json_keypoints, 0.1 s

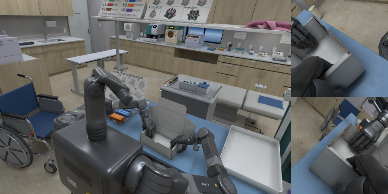R 496 -123 23, -1 17 -99, -7 98 17, 21, tips 16 42 122, 21 78 125, 4 77 124, -13 74 121, -28 79 109. L 508 116 18, 0 8 -100, 24 97 8, 3, tips 16 -43 123, 22 -62 124, 4 -60 124, -12 -58 121, -27 -61 109. Base. Camera -287 -373 788, 75 48 -45, 56 -83 4
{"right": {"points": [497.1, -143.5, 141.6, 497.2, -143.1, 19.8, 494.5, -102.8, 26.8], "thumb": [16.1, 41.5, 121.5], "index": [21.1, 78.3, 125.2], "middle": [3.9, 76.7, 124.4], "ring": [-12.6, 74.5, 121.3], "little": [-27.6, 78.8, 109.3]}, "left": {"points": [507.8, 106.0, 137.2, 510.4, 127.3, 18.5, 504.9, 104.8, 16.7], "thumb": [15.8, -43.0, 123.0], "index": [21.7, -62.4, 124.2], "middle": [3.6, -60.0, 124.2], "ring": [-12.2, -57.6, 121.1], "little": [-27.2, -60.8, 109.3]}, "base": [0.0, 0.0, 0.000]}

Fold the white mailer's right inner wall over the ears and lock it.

{"right": {"points": [494.9, -126.8, 144.7, 495.2, -134.0, 24.0, 493.3, -104.0, 25.9], "thumb": [15.6, 40.9, 121.6], "index": [20.9, 74.0, 124.6], "middle": [3.9, 76.0, 124.3], "ring": [-12.5, 74.3, 121.3], "little": [-27.6, 76.3, 109.3]}, "left": {"points": [507.9, 105.3, 136.3, 510.0, 125.1, 17.5, 505.2, 105.7, 15.9], "thumb": [17.6, -74.9, 104.0], "index": [20.6, -45.4, 117.6], "middle": [4.8, -51.4, 120.7], "ring": [-11.9, -54.9, 119.7], "little": [-27.1, -60.8, 109.3]}, "base": [0.1, -0.1, 0.000]}
